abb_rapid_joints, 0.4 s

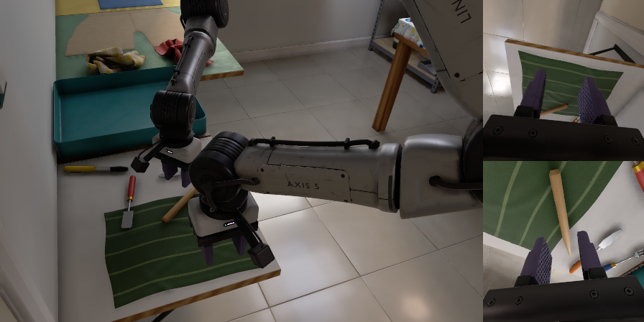R joints -23 5 -46 97 -13 -78 20, 117 -11 97, 0 0 -100, 47 -88 0, 36. L joints -14 51 -49 122 20 -73 -43, 168 261 174, 0 0 -100, 98 -20 0, 44. Torso joints 745. Base. Camera 371 590 677, -44 -63 -64, -84 55 4
T_ROB_R: MoveAbsJ [-22.9,5.4,-46.4,97.2,-13.3,-77.8,19.8], vmax, fine, tool0;
T_ROB_R: g_MoveTo 36.4;
T_ROB_L: MoveAbsJ [-13.6,51.4,-49.1,121.6,19.6,-72.5,-43.4], vmax, fine, tool0;
T_ROB_L: g_MoveTo 44.0;
Set_torso [745.3];
Set_base [0.0,0.0,0.0];

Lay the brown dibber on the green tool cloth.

T_ROB_R: MoveAbsJ [-21.6,4.6,-45.5,91.4,-12.5,-73.2,20.5], vmax, fine, tool0;
